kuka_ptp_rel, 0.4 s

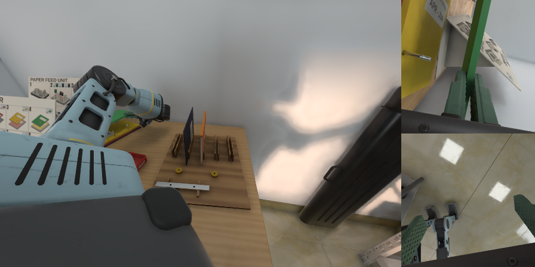R joints 10 127 32 104 123 -85 31, 471 -372 186, 0 0 -100, 0 -100 0, 110. L joints -2 114 -14 72 -118 100 42, 243 840 105, -73 67 -13, -9 9 99, 8. Torso joints 287. Base. Head 56 33. Camera 200 74 408, 47 70 -54, 83 -56 0

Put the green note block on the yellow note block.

R: PTP_REL {A1 0.06, A2 -0.05, A3 -0.02, A4 0.04, A5 -0.02, A6 -0.02, A7 0.00}
L: PTP_REL {A1 -9.58, A2 -0.70, A3 6.25, A4 -3.17, A5 0.16, A6 -1.90, A7 1.20}
L: GRIP(0.0)
